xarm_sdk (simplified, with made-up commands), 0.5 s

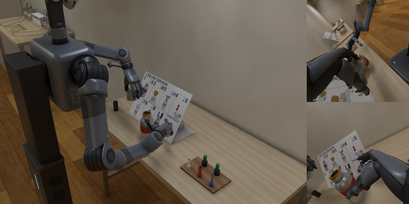R 432 -132 158, 22 91 -35, 97 -24 0, 96, tips 16 -13 122, 29 106 123, 6 107 125, -18 107 121. L 439 98 250, -1 1 -100, 6 100 1, 93, tips 17 9 123, 28 -97 125, 6 -102 125, -17 -93 121. Base. Camera -368 -1128 1010, 54 69 -49, 78 -62 -1
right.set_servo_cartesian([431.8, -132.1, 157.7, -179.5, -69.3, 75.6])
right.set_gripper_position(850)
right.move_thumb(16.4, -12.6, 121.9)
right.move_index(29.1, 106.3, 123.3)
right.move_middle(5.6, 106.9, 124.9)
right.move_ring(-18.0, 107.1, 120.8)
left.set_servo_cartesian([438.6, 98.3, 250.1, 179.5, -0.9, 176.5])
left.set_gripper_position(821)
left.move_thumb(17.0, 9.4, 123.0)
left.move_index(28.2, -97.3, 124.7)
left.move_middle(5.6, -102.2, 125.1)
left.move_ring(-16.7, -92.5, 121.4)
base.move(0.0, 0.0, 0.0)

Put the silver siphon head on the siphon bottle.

right.set_servo_cartesian([429.2, -103.1, 105.6, -179.3, -72.4, 70.4])
right.move_thumb(16.6, -12.6, 121.9)
right.move_index(29.2, 105.6, 123.2)
right.move_middle(5.6, 107.0, 124.8)
right.move_ring(-17.9, 106.3, 120.8)
left.set_servo_cartesian([449.8, -20.3, 232.0, 180.0, -0.4, 191.9])
left.set_gripper_position(688)
left.move_thumb(17.1, -13.5, 127.0)
left.move_index(28.2, -83.9, 126.2)
left.move_middle(3.6, -89.1, 126.0)
left.move_ring(-17.0, -92.3, 121.4)
base.move(0.1, 0.0, 0.0)
